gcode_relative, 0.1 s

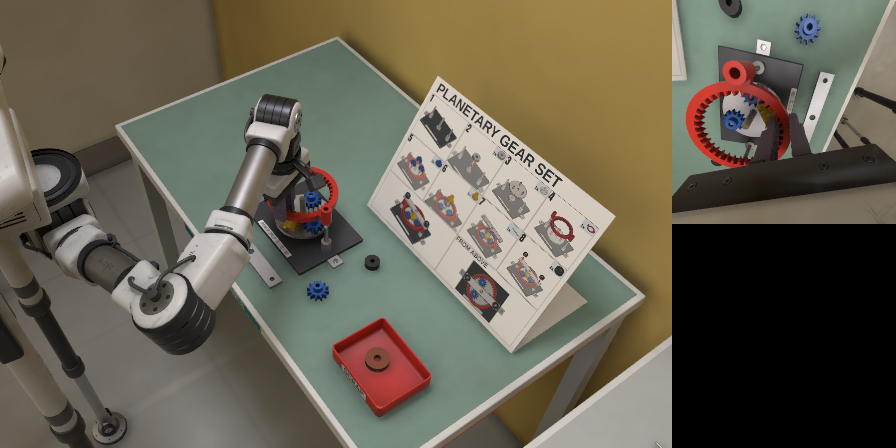R 615 -89 964, 0 0 -100, -84 -55 0, 16. Base. Camera 311 -909 1932, 29 59 -76, 90 -44 0

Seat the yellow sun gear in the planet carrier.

G91 G1 X0.9 Y0.2 Z-1.8 A0.0 B0.0 C0.0 S0.1
